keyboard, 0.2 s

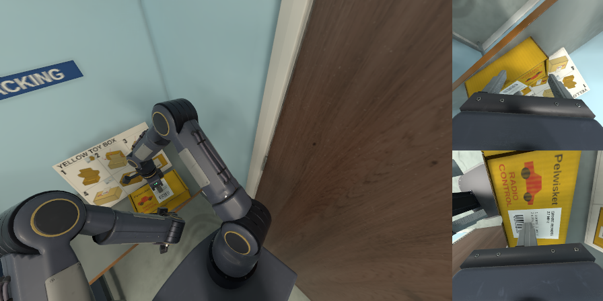R -317 713 370, 8 99 -11, -61 14 78, 0. L -306 711 249, -60 67 44, -80 -55 -25, 90. Base. Camera 827, 0 75 66, 100 0 0

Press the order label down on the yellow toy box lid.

R> d14 f4 s18 L> d9 f14 w3 i3 q6 l7
